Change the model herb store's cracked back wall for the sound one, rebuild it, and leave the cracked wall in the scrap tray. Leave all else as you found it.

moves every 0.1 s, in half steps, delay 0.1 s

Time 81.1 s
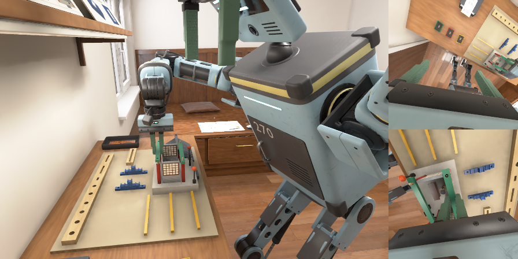C520 R464592447500600500401500489013e468525523 L501509346500600499463500593110e561491315

R500514500
R500512500
R500508500
R500506500
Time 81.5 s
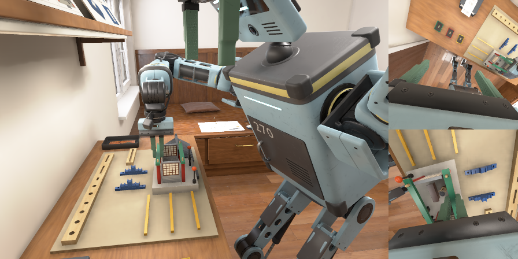C520 R464595447500600500401500489013e468526522 L501509346500600499463500593110e561491315

R500504500500498500500
hold
hold
R498504501500500500516
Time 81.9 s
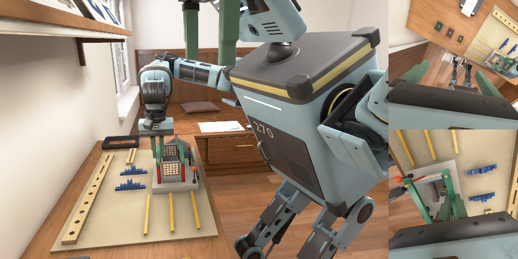C520 R464595447500600500401500489013e467527522 L501509346500600499463500593110e561491315

hold
hold
hold
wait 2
R500486500500504500500
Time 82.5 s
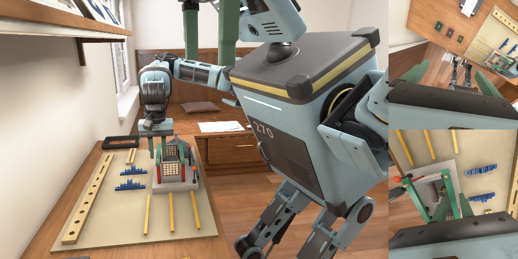C520 R464595447500600500401500489029e467527522 L501509346500600499463500593110e561491315

R497474502500512500500
R488472507500522500500
R479476511499532498500
R471486515500538500500
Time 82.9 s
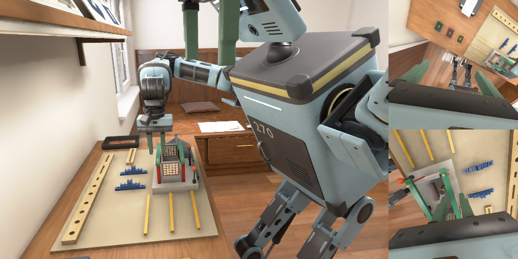C520 R463591448500600500400500498029e468525523 L501509346500600499463500593110e561491315

R469494516500538500500e507492512
R472502516500538500500
R472504516500538500500
R474508515500538500500
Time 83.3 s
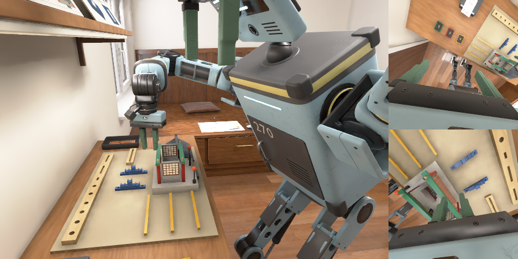C520 R457589451500600500403500523029e470524526 L501509346500600499463500593110e562491315

R473508513500538500500
R475510514500538500500
R477510513501538502500
R477512513501536502500
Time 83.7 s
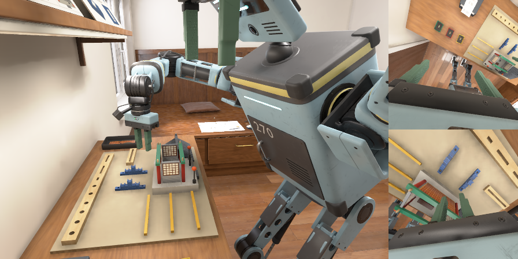C520 R451591454500600500416500554029e470526528 L501509346500600499463500593110e562491315

R477514513500536500500e501500502
R477516513500538500500
R479514511500538500500
R480518513500538500500
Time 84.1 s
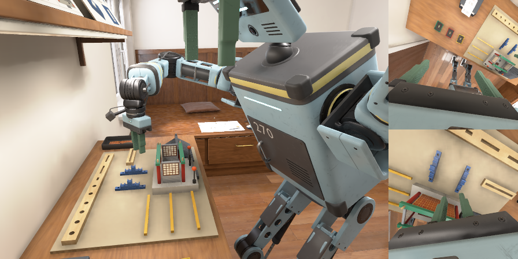C520 R446594457500600500434500576029e470526529 L501509346500600499463500593110e561491315

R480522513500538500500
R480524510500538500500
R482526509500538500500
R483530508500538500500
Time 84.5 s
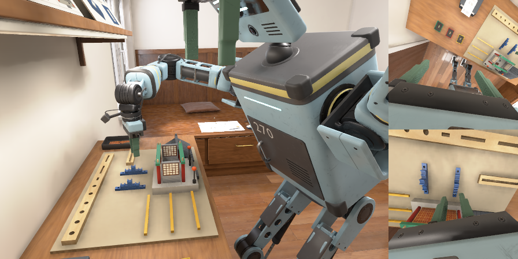C520 R441599460500600500459500591029e470529529 L501509346500600499463500593110e561491315

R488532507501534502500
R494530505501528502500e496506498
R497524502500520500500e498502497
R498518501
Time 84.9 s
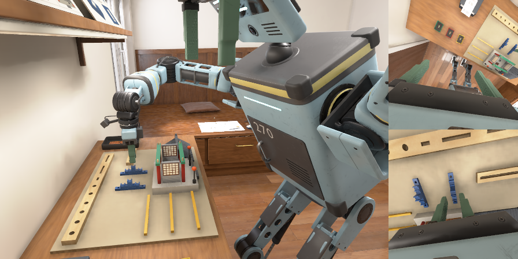C520 R439605461500600501484499599029e469531529 L501509346500600499463500593110e561491315

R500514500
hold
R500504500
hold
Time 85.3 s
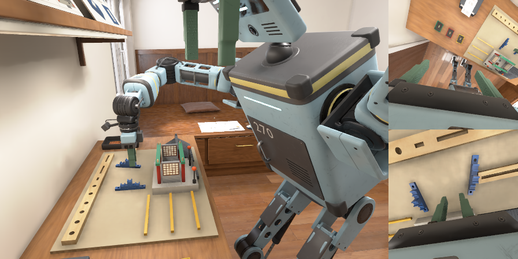C520 R438608461500600500489500599029e469532528 L501509346500600499463500593110e561491315

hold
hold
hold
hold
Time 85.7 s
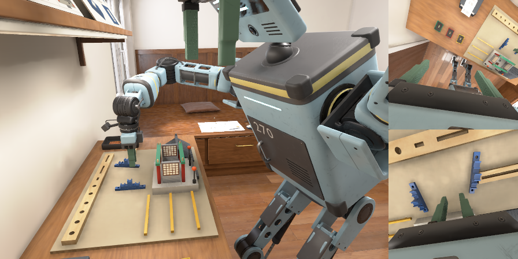C520 R438609461500600500488500599029e469532528 L501509346500600499463500593110e561491315

R491494514500508500500
R479490531500514500500
R466494548498520501500
R463504556500526500500
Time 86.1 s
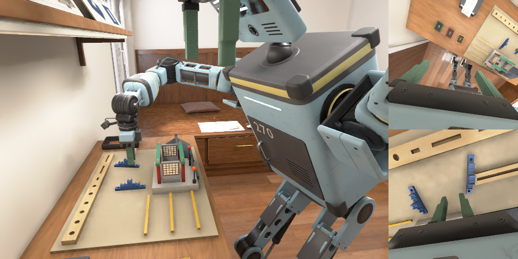C520 R436607465500600501494499600029e470532530 L501509346500600499463500593110e561491315

R468512550500524500500
R477518535500516500500
R487522520500508500500
R496522505500504500493
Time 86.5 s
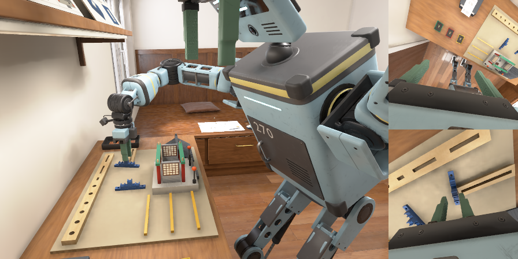C520 R429610475500600500510500599029e472534535 L501509346500600499463500593110e561491315

R500520500e498502497
R500516500e498500497
R500508500e500502500
Re500500500
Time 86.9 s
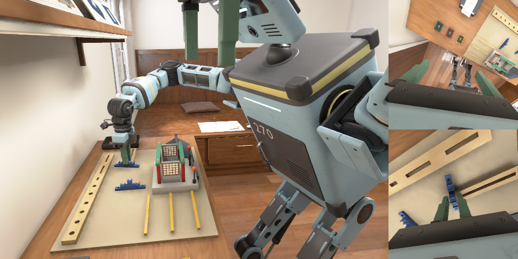C520 R429614476500600500512500599022e472536535 L501509346500600499463500593110e561492315

hold
R500502500500498500478
hold
R500500500
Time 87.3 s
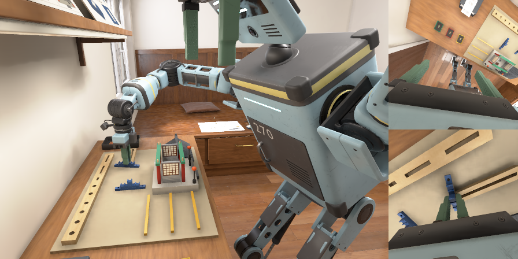C520 R429614476500600500511500599014e472536534 L501509346500600499463500593110e561491315

hold
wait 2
R502478499
R504452499500498500500
R514428499500494500500
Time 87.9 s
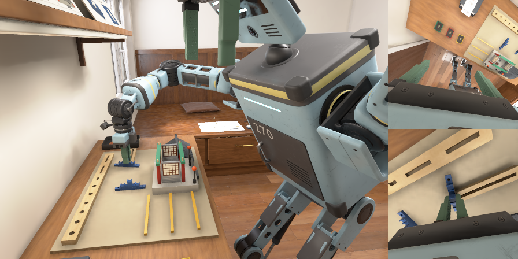C520 R429613476500600500511500599013e472535535 L501509346500600499463500593110e561491315

R529416498502492499500
R545414496502490499500e519464518
R560422492500488500500
R571432491500488500500
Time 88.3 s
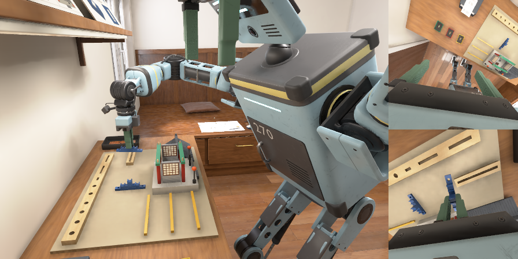C520 R435595475500600500505500600013e476529539 L501509346500600499463500593110e561491315

R578444490502490499500
R587454489500490497500
R591466488499490498500
R593482489499490498500e515492516
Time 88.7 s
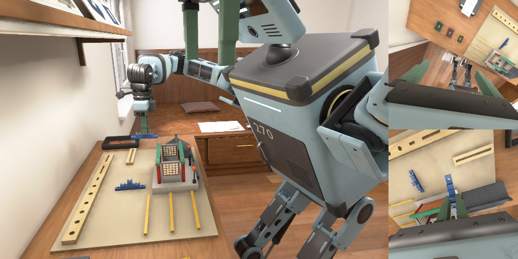C520 R452582473500600500497500600013e481525544 L501509346500600499463500593110e561491315

R590496489500490497500e509490508
R564514491
R536528495500496500500
R516524498
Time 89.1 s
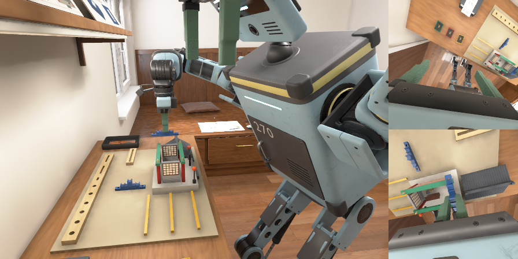C520 R470581471500600500490500600013e483524546 L502509346500600499463501593110e561491315

R506514501
R500508500
hold
hold
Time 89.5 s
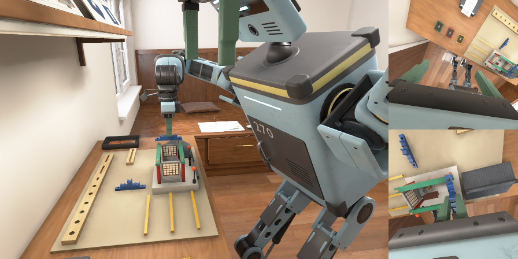C520 R472585471500600500489500599013e483525547 L501509346500600499463500593110e561491315

hold
R502504499
R503506498
R503510498
R502512499
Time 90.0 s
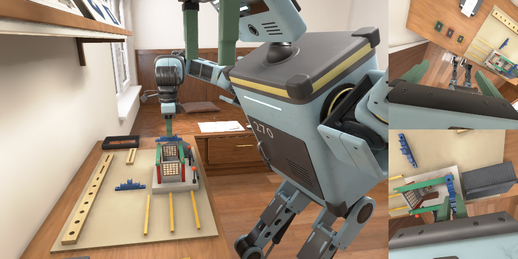C520 R473585470500600500489500599013e482525546 L501509346500600499463500593110e561491315

R500512500
R500510500
R501508502
hold
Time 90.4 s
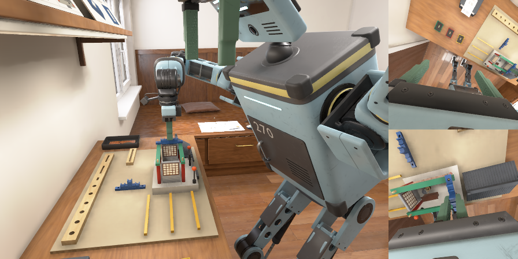C520 R473588470500600500489500599013e482526546 L501509346500600499463500593110e561491315

R500502500
R499502498500502500500
hold
R500502500500500500500
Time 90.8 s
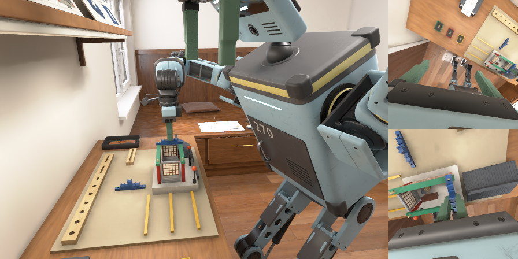C520 R473588470500600500490500599013e482526546 L501509346500600499463500593110e561491315

R500502500500500500516
hold
hold
hold
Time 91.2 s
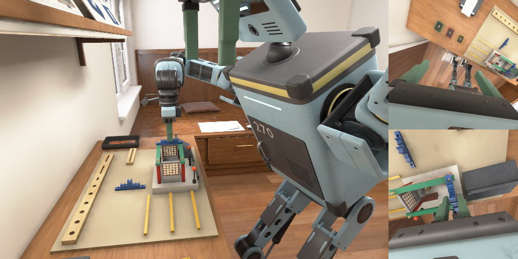C520 R473589470500600500490500599027e482527546 L501509346500600499463500593110e561491315

hold
hold
R498480501
R496464498
R484466482
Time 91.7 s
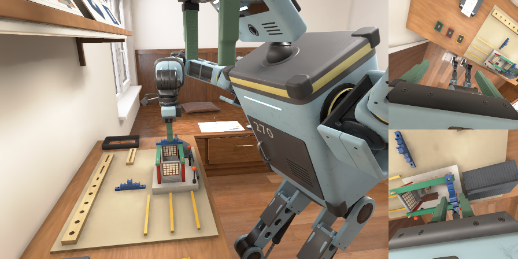C520 R473588470500600500490500599029e482526546 L501509346500600499463500593110e561491315

R465478461e474476459
R446498443e461478439
R435516431e454484424
R432530428500498500500
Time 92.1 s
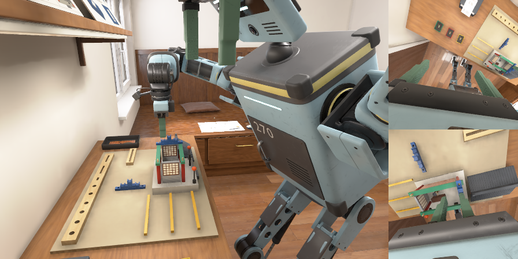C520 R466582462500600500490500599029e477522538 L502509346500600499463501593110e561491315

R435538429
R438546432
R440552435
R446562443e473524432
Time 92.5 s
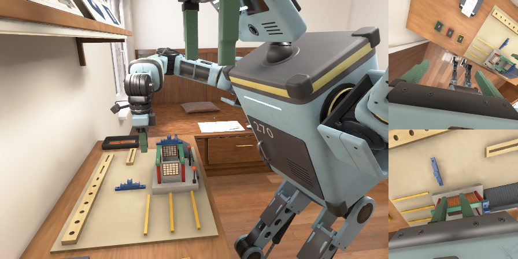C520 R451590447501600501489499599029e468523520 L501509346500600499463501593110e561491315

R454566452
R468562469
R486552485
R496532495
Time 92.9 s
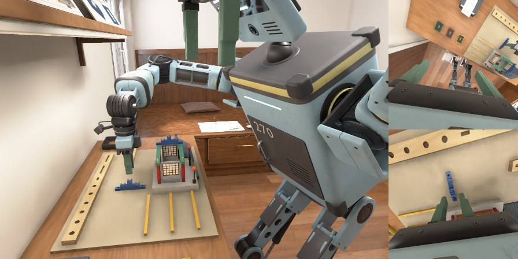C520 R441604436501600501489499599029e463529507 L501509346500600499463500593110e562491315

R498516501
R500506503
R500504500
hold
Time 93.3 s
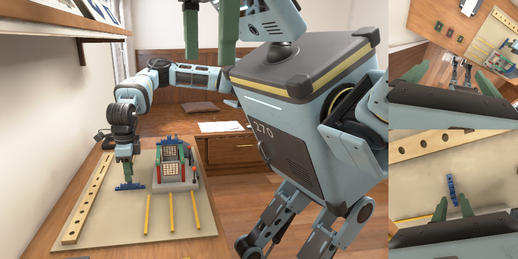C520 R441608436500600500489500599029e462532506 L501509346500600499463500593110e562491315

hold
hold
R500518500
R500534500500500500493
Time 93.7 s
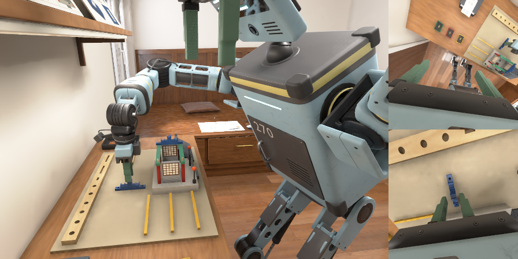C520 R441609436500600500489500599029e462532506 L501509346500600499463500593110e562491315

R502532499
R502520499
R501510502
hold
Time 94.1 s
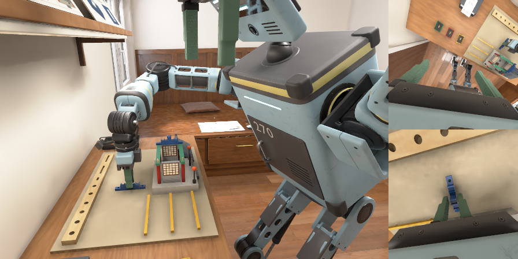C520 R441615436500600500489500599022e462535505 L501509346500600499463500593110e562491315

R500500500
R500500500500500500478
hold
R500500500
hold
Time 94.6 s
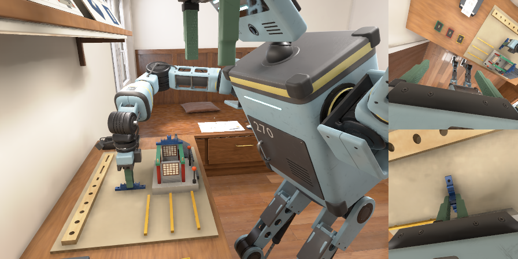C520 R441615436500600500489500599014e462535505 L501509346500600499463500593110e562491315

hold
hold
R500480500
R500456500
R503430500e506462511
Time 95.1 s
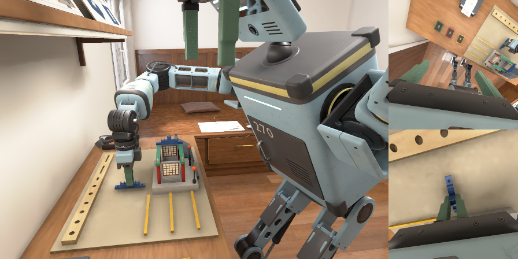C520 R441614436500600500489500599013e462535505 L501509346500600499463500593110e562491315

R507414500e510452513
R517408499e511450511
R528412497
R549426498
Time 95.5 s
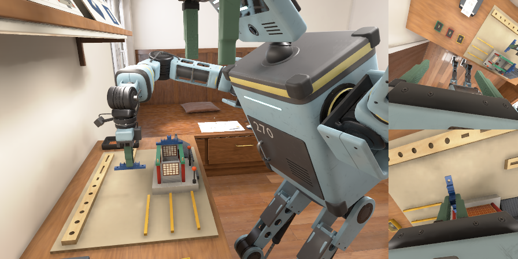C520 R444594436500600500489500599013e464525508 L501509346500600499463500593110e562491315

R566438497
R579456498
R589472497
R590488496
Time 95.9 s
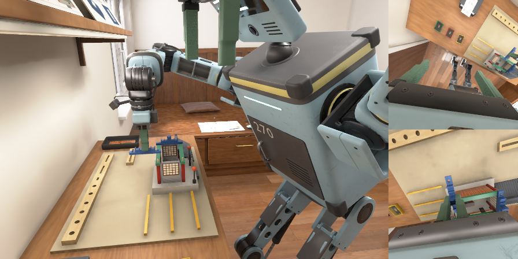C520 R459581435500600500489500599013e466518511 L501509346500600499463500593110e561491315

R585500496e505480494
R560514497e501490492
R536524498
R516522501
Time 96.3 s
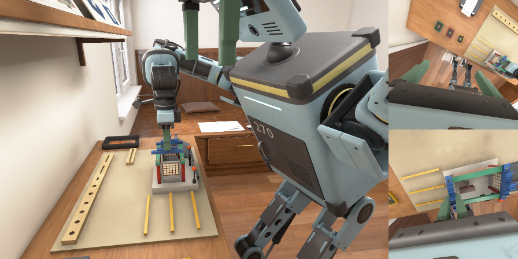C520 R475582434500600500489500599013e467514510 L502509346500600499463500593110e561491315

R503514500
R500508500
hold
hold
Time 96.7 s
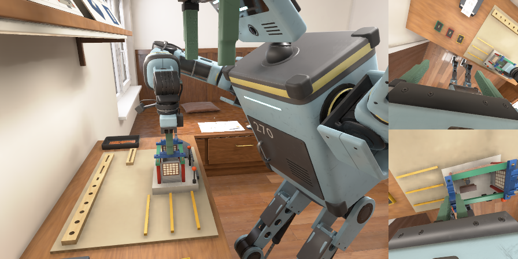C520 R476585434500600500489500599013e466516509 L501509346500600499463500593110e561491315

hold
R500504500
R500506500
R502510499
R500512500
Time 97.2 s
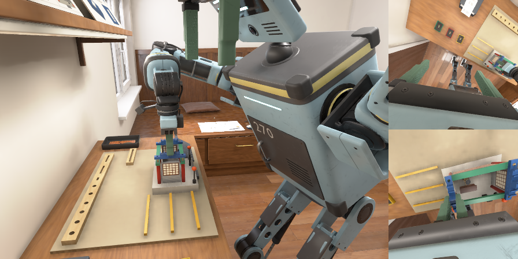C520 R476586434500600500489500599013e466516509 L501509346500600499463500593110e561491315

R500512500
R500510500
R500508500
hold
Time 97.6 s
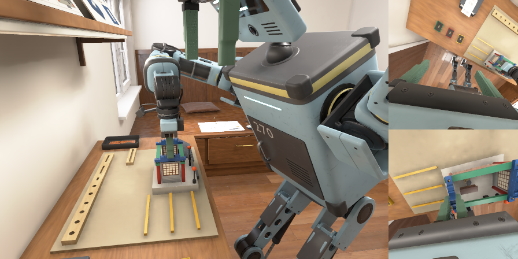C520 R476589434500600500489500599013e466517508 L501509346500600499463500593110e561491315

R500502500
hold
hold
R500500500500500500516
hold
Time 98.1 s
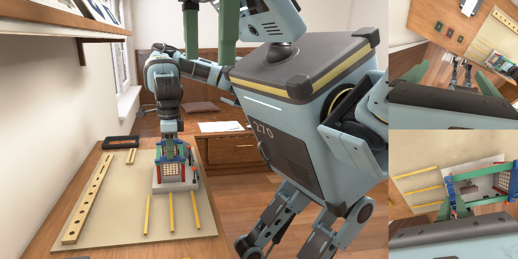C520 R476589434500600500489500599014e466518508 L501509346500600499463500593110e561491315

hold
hold
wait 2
R500482500
R500464497500498500494
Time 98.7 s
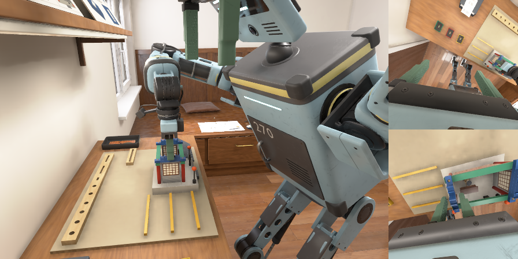C520 R476589434500600500489500599029e466518508 L501509346500600499463500593110e561491315

R501462489500488500500
R501470479500476500500
R502486466500468500500
R500500457500466500500
